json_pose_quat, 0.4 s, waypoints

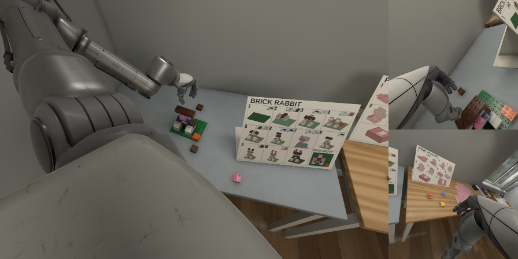R 589 -381 355, 0 0 -100, 100 -2 0, 104, tips 9 -10 133, 25 112 135, 7 113 135, -11 113 131. L 402 550 184, 0 0 -100, -97 -25 0, 42, tips 14 -22 134, 26 -80 135, 7 -80 135, -11 -44 71. Base. Head 55 55. Camera 95 60 766, 33 47 -82, 82 -57 0
{"right": {"position": [0.589, -0.381, 0.355], "rotation": [0.000, 0.714, 0.700, -0.001], "gripper": 0.104, "thumb": [0.009, -0.010, 0.133], "index": [0.025, 0.112, 0.135], "middle": [0.007, 0.113, 0.135], "ring": [-0.011, 0.113, 0.131]}, "left": {"position": [0.402, 0.550, 0.184], "rotation": [0.002, 0.790, -0.613, 0.000], "gripper": 0.042, "thumb": [0.014, -0.022, 0.134], "index": [0.026, -0.080, 0.135], "middle": [0.007, -0.080, 0.135], "ring": [-0.011, -0.044, 0.071]}, "base": [0.000, 0.000, 0.000], "head": [0.959, 0.961]}

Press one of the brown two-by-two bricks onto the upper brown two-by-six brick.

{"right": {"position": [0.588, -0.381, 0.355], "rotation": [-0.001, 0.714, 0.700, 0.000]}, "left": {"position": [0.437, 0.566, 0.149], "rotation": [0.004, 0.637, -0.770, 0.001], "thumb": [0.014, -0.021, 0.134], "index": [0.025, -0.080, 0.135]}}
